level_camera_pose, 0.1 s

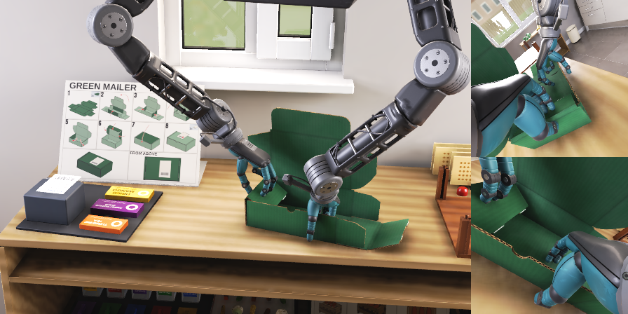R 206 849 1577, -12 99 1, 38 4 92, 62, tips 15 7 125, 23 80 125, 6 87 123, -10 40 65. L 58 787 1676, 9 100 -2, -95 9 31, 23, tips 16 -31 123, 23 -68 125, 5 -70 126, -10 -43 56. Base. Camera 867, 0 38 92, 100 -1 0
R551712644488599501538504592062t500500500i500500500m500500500r500500500 L515697669509600498405509531023t500500500i500500500m500500500r500500500 B500500500

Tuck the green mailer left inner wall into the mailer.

R551715643486599497538508592061i500503500m499496502 L514690669511599497405512530053t500520501i500486500m500485499r500502505
